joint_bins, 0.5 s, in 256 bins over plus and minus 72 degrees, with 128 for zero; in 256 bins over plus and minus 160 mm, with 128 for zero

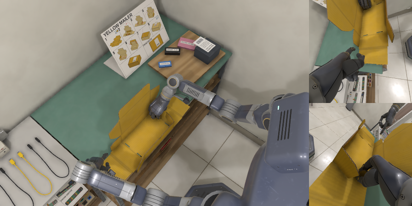R joints 19 43 -32 53 58 -81 -86, 567 -126 798, 10 1 -99, 4 100 1, 0, tips 13 38 124, 20 50 125, 5 52 124, -13 52 121, -26 53 109. L joints 14 46 7 59 17 -99 -72, 564 301 857, -13 20 -97, -54 81 24, 0, tips 43 -85 84, 27 -143 97, 5 -32 93, -9 -31 93, -25 -37 103. Torso joints 590. Base. Camera 148 424 2039, 33 -41 -85, -78 -63 0

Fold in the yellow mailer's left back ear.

128 128 128 128 128 128 128 0 128 128 128 128 128 128 128 128 128 128 128 128 128 128 128 118 136 123 103 122 146 136 0 125 129 130 128 128 128 128 127 118 128 130 117 131 130 123 128 128 128 128
